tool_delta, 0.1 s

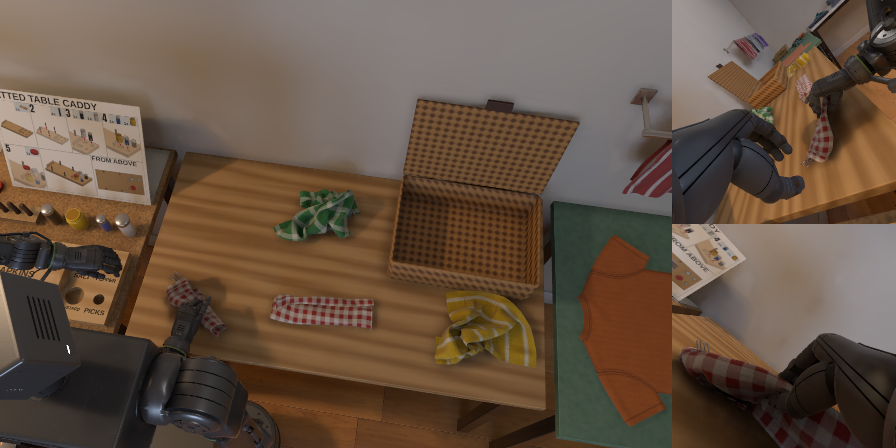R -352 1374 463, 20 70 68, 20 -71 67, 0, tips 12 29 104, 17 40 105, 4 39 105, -10 38 102, -23 75 92. L -546 1268 505, 26 97 3, -96 26 -11, 27, tips 13 -20 104, 17 -59 105, 3 -59 105, -10 -59 102, -23 -61 92. Base. Camera 1420, 1 89 45, 100 -1 0

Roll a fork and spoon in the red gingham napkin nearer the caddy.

R505488497508500500500t502513495i500493497m500497498r500500500l501500500 L500500500500500500501t500501500i500499500m500500500r500500500l501501500 B500500500
